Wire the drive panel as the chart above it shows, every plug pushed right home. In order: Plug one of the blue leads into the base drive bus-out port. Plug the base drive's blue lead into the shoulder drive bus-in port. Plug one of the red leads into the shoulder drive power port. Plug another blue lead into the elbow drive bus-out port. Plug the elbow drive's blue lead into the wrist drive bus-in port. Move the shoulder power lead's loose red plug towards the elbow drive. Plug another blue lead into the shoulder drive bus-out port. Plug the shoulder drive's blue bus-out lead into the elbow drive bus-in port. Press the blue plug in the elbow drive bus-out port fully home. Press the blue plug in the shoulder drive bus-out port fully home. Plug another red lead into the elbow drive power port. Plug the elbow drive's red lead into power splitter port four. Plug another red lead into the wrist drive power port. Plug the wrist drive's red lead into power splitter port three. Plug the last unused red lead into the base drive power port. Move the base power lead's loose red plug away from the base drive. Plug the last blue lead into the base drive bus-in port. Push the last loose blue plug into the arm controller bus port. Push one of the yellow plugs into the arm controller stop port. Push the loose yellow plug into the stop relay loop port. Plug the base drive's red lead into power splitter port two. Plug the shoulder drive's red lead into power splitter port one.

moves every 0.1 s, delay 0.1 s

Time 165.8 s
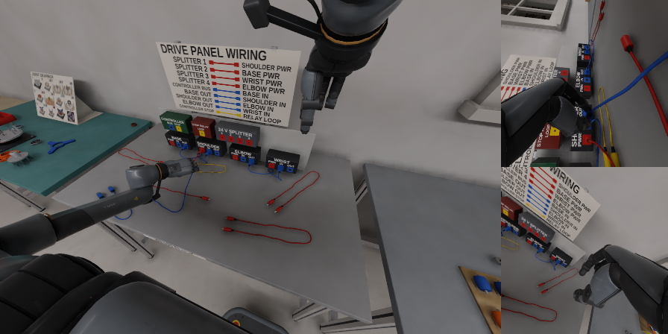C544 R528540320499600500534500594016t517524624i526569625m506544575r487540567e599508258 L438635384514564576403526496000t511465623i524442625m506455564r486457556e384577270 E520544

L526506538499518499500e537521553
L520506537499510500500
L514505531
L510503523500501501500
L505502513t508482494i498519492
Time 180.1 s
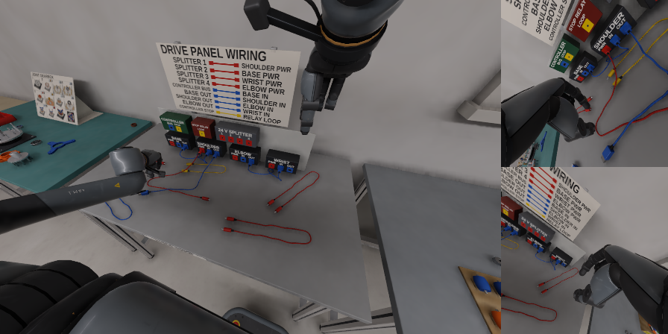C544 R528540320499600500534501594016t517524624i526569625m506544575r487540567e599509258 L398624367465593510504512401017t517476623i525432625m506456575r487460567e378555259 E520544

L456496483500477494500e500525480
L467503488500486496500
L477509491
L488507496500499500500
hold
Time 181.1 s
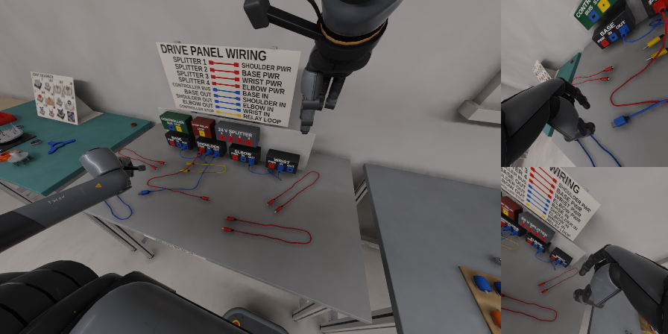C544 R528540320499600500534500594016t517524624i526569625m506544575r487540567e599508258 L379628358474597499538510408016t517476623i525432625m506456575r487460567e378565249 E520544

L512536502504499501500e503516507
L509534501e504517507
L506530501e504516505
L503523500e503511504
L501516499
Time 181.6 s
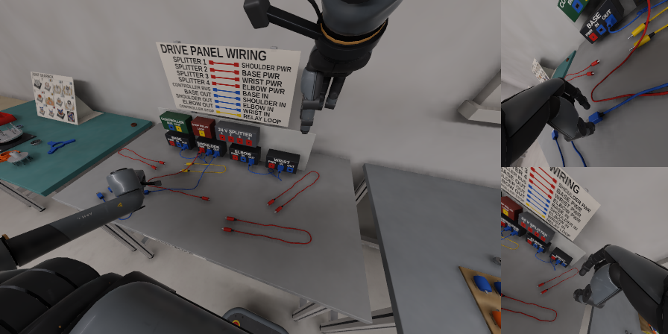C544 R528540320499600500534500594016t517524624i526569625m506544575r487540567e599508258 L384645359472596503539514409015t517475623i525433625m506456575r487460567e380573252 E520544

L501508500501500500500
hold
hold
L499503500
Lt502499501i500502500
L499502500t502498500i500504499
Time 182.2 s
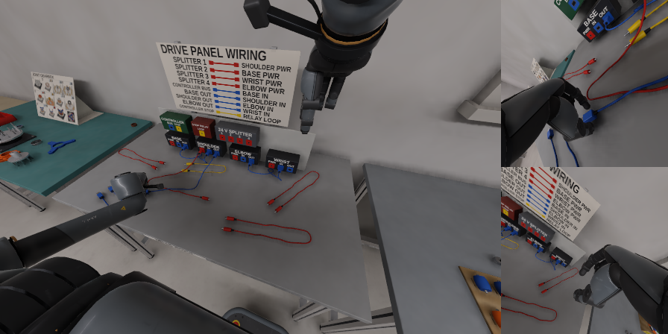C544 R528540320499600500534500594016t517524624i526569625m506544575r487540567e599508258 L384647359472596504539515409015t516475623i525433625m506456575r487460567e380575253 E520544

L499501500t502494499i500508498m500500498r500500497
Lt502490498i499510497m500500497
Li499508498m500500497r500500497
Lt501495499i500504499m500500497r500500497
Li500504499m500500497r500500497
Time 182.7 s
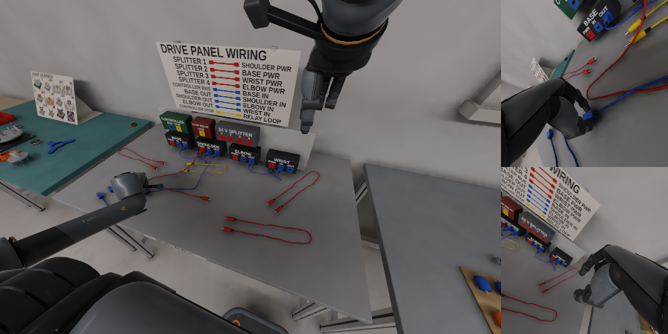C544 R528540320499600500534501594016t517524624i526569625m506544575r487540567e599508258 L384648359473596503539514409004t517469622i525441623m506456571r487460563e380575252 E520544

Lt501494499i500506499m500500497r500500497
Lm500500497r500500497
Lm500500497
Lt501493499i499507498m500500497r500499497
Lt501492498m500500497
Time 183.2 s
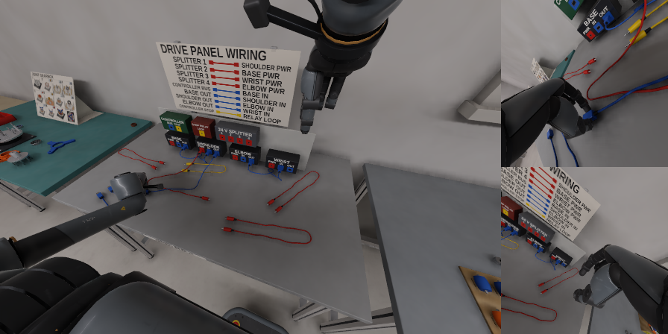C544 R528540320499600500534500594016t517524624i526569625m506544575r487540567e599508258 L384647359472596504539515409004t517469623i525441624m506456567r487459559e380575252 E520544

Li499508497
L499500499m500499498r500499499
L499501499
hold
hold
L500498500t502491498r500499500
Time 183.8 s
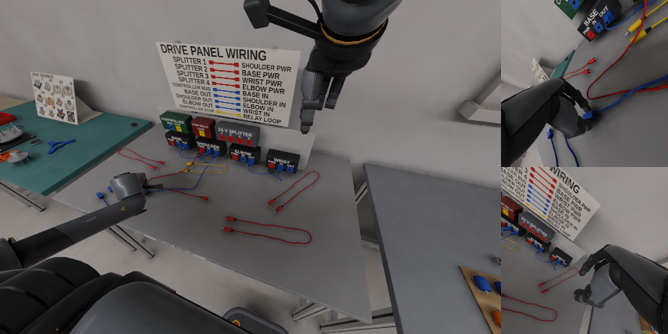C544 R528540320499600500534500594016t517524624i526569625m506544575r487540567e599508258 L384648359472596504539515409004t516468623i525442624m506455563r486458556e380575252 E520544

L500495500
L502485502500502500500
L507478506500506500500
L520480517500515500500e497483511
L532488528500522500500e499485522
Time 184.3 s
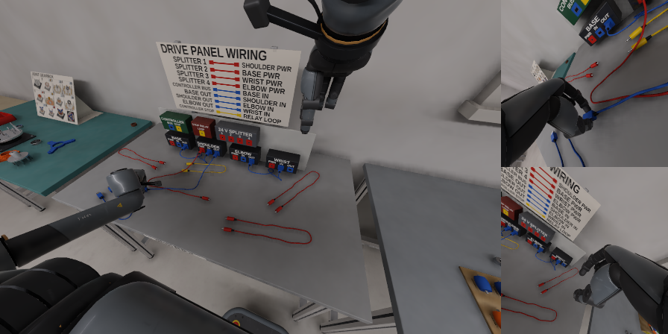C544 R528540320499600500534501594016t517524624i526569625m506544575r487540567e599508258 L385642360473596505535515408004t516468623i525442624m506455563r486457556e380572252 E520544

L538495534500526500500e501488527
L538501535500528500500
L531510529500523500500
L521517520500516499500
L511520510500508499500
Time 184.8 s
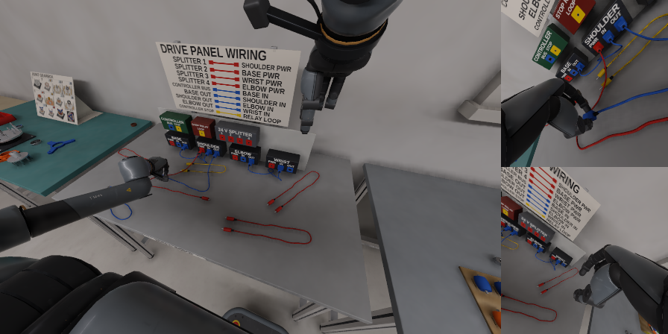C544 R528540320499600500534500594016t517524624i526569625m506544575r487540567e599508258 L403641376477596515493514401004t516468623i525442624m506455563r486457556e380567266 E520544

L504519503
L501512500
L500504499501501500500t503491498i499509498
hold
hold
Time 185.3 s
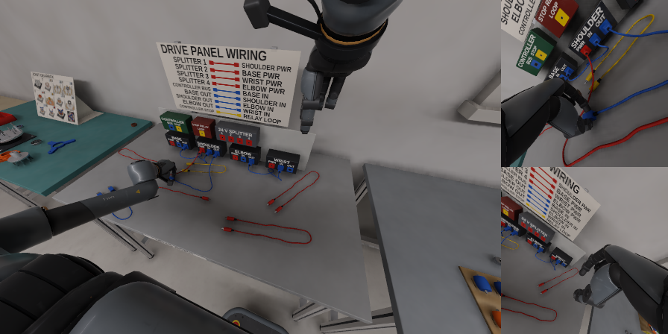C544 R528540320499600500534500594016t517524624i526569625m506544575r487540567e599508258 L406648379478596517485514402004t516468623i525442624m506455563r486457556e382573268 E520544

L501503499503498511500t503493498i499508497
L503504498507497521500t503494498i499506497
L504505498509497526500t503495499i499505498
L504505498510497527500t503496499m500501501r500501501
L504506498510497527500t503497500i500504499m500501502e513526505
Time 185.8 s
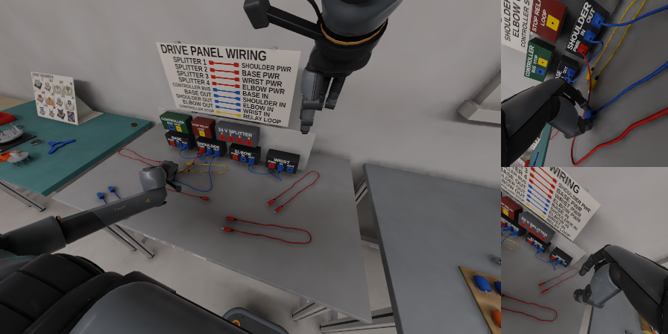C544 R528540320499600500534500594016t517524624i526569625m506544575r487540567e599508258 L406648379455586524483519403004t516468623i525441624m506455563r486457556e385582268 E520544

L503506499509497525500m500501502r500501502
L502505499505498515500m500500502
L500503499502500506500t502498500m500500502r500501502
Lm500500502
L499502500500500500500
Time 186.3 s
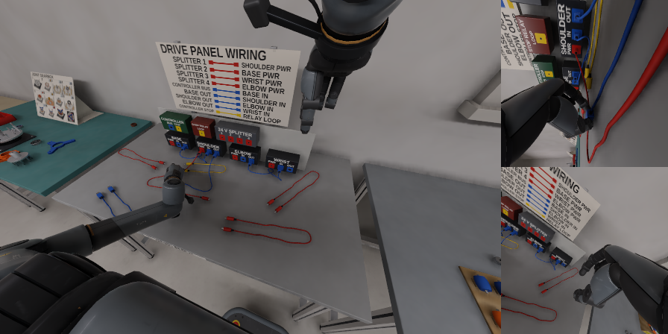C544 R528539320499600500534500594016t517524624i526569625m506544575r487540567e599508258 L407648379429563532478524405004t516468623i525441625m506456566r487458559e390591270 E520544

Lt503496499i500506498m500500502r500500501
L499499500t503489496i499512495m500500501
L499495499t504481493i498519491m500500499r500499500
L501484499t504480493i499520491m500500497r500499498
L506473499500501500500t504480493
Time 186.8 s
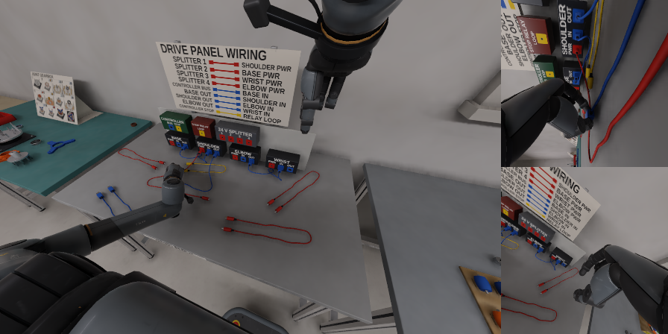C544 R528540320499600500534501594016t517524624i526569625m506544575r487540567e599508258 L407646378429563532478524405002t516467623i524442624m506456567r487458560e390590269 E520544

L520469498500506500500m500500498r500499498
L535472496500512500500m500499498r500499498e493484501
L545484495500520500500e493485499
L549494495500526500500e494487498
L550500495500530499500e494487498
